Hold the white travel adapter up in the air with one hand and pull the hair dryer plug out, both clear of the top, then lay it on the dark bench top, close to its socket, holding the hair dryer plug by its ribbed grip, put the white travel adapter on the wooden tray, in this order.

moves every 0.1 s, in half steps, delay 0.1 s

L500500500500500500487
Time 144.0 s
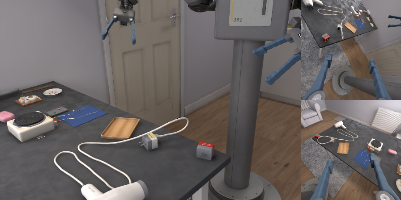C523 R459559566483563424402481507124e504484547 L588571476431566531499457590124e704558487

L492502501498498499500
L479506503497496497475
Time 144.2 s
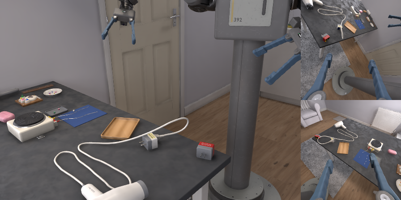C523 R459559566483563424402481507124e504484547 L588571476431566531499457590124e704558487

L458514507494494495500
L437520510491492495460
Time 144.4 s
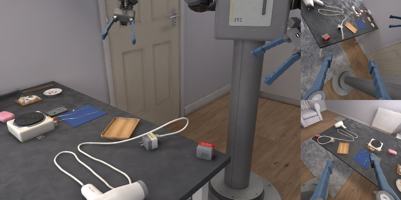C523 R459559566483563424402481507124e504484547 L585572476431567528497458591111e702558486

L415528513488490493463
L399534513485486490464
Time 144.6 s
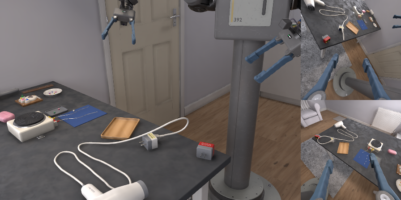C523 R459559566483563424402481507124e504484547 L578574477432569525494461592074e696559484

L389538515483484489500
L384542516482484490478
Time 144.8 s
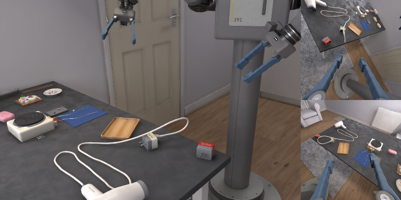C523 R459559566483563424402481507124e505484547 L568577478434573518488466593049e688559482

L382544514482482490500
L382548512480482489500
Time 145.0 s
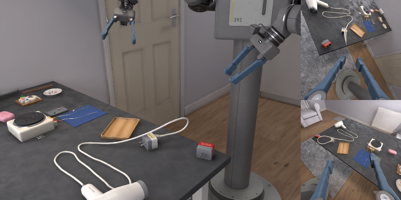C523 R459559566483563424402481507124e505484547 L558581479435575512483471594036e678560480

L385548511480482489500e379506502
L386552510480482489500
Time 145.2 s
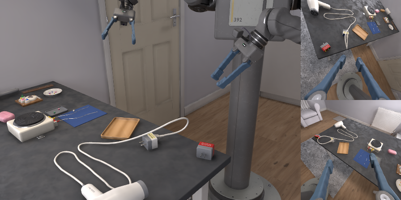C523 R459559566482563424402481507124e505484547 L548585480438578504477477595036e668560480

L387556508480482489500
L387560505480482489500e381488516
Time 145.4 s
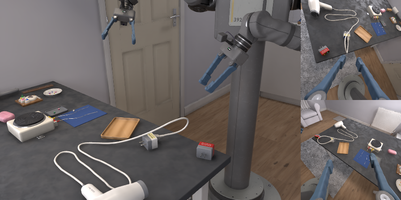C523 R459559566482563424402481507124e505484547 L538590481440580497472483594036e657560481

L394560503482484490500e388470514
L402558500481484492500e396456513
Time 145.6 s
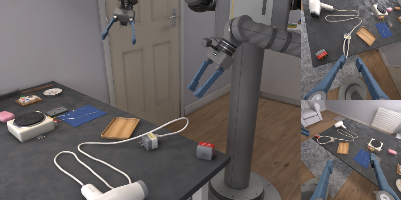C523 R459559566482563424402481507124e505484547 L528595482444582490467488594036e647558482

L417554497482486493500e408456515
L433548497487488494500e421462518
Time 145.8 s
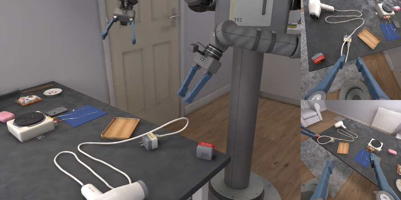C523 R459559566482563424402481507124e505484547 L521600481446583484463494593036e638554484

L450538495491490495500e439470517
L464528496493492496500e455478514
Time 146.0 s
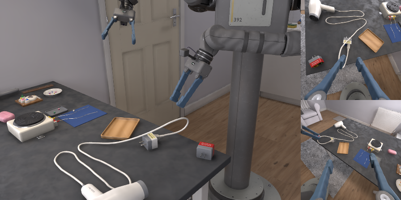C523 R459559566483563424402481507124e504484547 L516604481448583479460498592036e632551485

L477518497e472486508
hold
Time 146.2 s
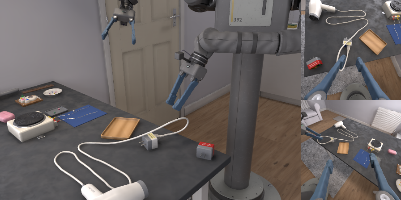C523 R459559566483563424402481507124e504484547 L513605481449583477458499591036e630551486

hold
hold
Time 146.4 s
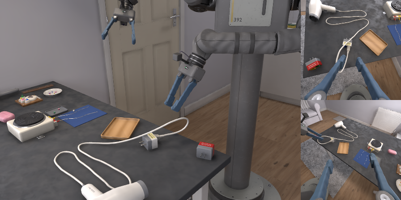C523 R459559566483563424402481507124e504484547 L513606481449583477458500591036e629550486

L498502499
L493514496e493496502
L484528492e484494507
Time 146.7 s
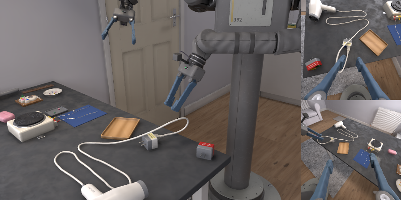C523 R459559566483563424402481507124e504484547 L512606480449583477458500591036e628550486

L473548483e472508518
L461566475e463524532
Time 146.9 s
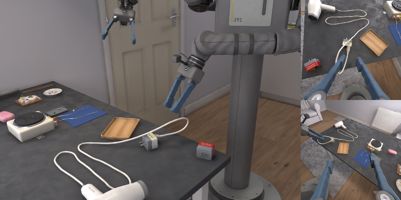C523 R459559566483563424402481507124e504484547 L511608480449583477458500591036e627549487

L457580467
L456580462
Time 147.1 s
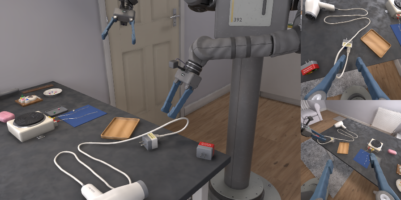C523 R459559566483563424402481507124e504484547 L508613478450583477458500591036e624551489

L462576464
L467566468
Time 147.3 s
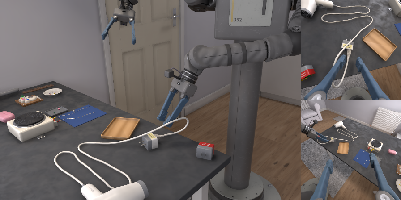C523 R459559566483563424402481507124e504484547 L504622474450583477458500591036e618555496

L472552477
L479536485
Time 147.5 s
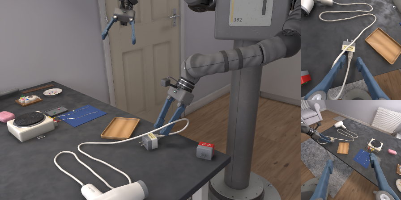C523 R459559566483563424402481507124e504484547 L501628471450583477458499591036e614557500

L488520493
hold
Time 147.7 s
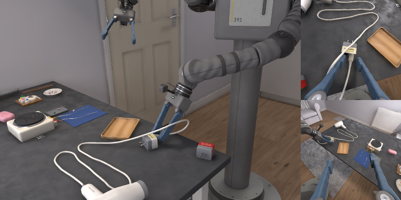C523 R459559566483563424402481507124e504484547 L499631470450583477458500591036e611558502

hold
L500500500500500500464
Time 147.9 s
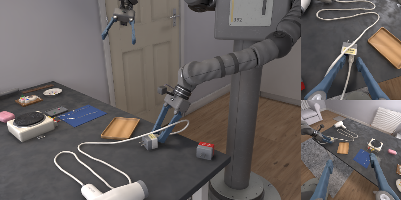C523 R459559566483563424402481507124e504484547 L499631470449583477458500591036e611558502

hold
L500500500
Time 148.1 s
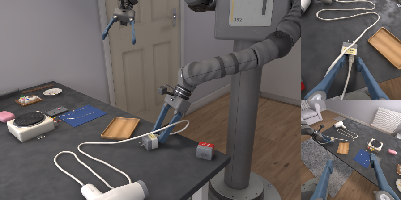C523 R459559566483563424402481507124e504484547 L499631470449583477458500591036e611558502

hold
hold
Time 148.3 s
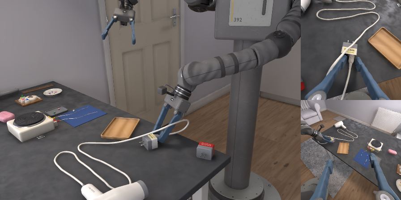C523 R459559566483563424402481507124e504484547 L499631470450583477458500591016e611558503

hold
hold
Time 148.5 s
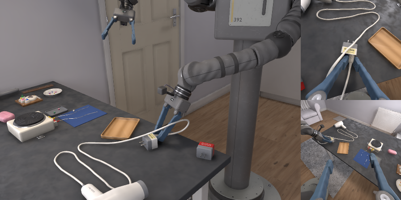C523 R459559566483563424402481507124e504484547 L499632470450583477458500591015e611558503

hold
R501502493502492507493 L499490502499504502500
R502504481506484515500 L499482502497508500500
R505506468511470527500 L502476501498514499500
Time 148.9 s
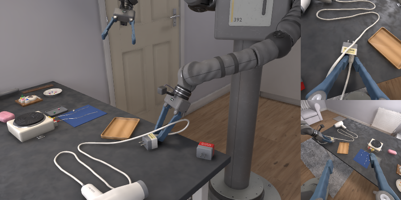C523 R459559566483563424402479504124e505484546 L499631470449583477459500591015e612558502

R507510457516460537486 L506476502497518497500
R509514445519448546500 L509478508497524497500
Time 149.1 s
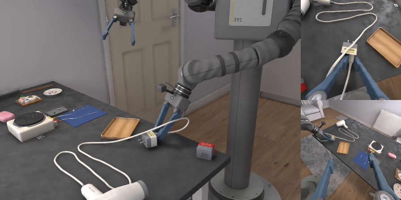C523 R460560563485564425405471494112e508485544 L499629470449583479463501593015e613556500

R514516436519438552493 L512482510495530496500
R519516430521432556500 L515486513497534495500
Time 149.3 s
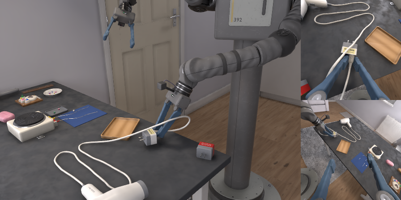C523 R461561558487567427412458478104e512486540 L500627471448583481470503595015e614556498

R523518428520430558492e564506460 L517488514497536495500
R526518428518428556500e564506462 L517488514497538495500
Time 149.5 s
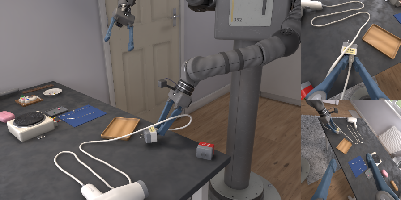C523 R462563552491569428427446458096e518487536 L501626472448584486480504598015e616555497

R528520428517426555493e564506467 L517488514494538495500
R533520429514426555500e565508468 L516486515494538495500
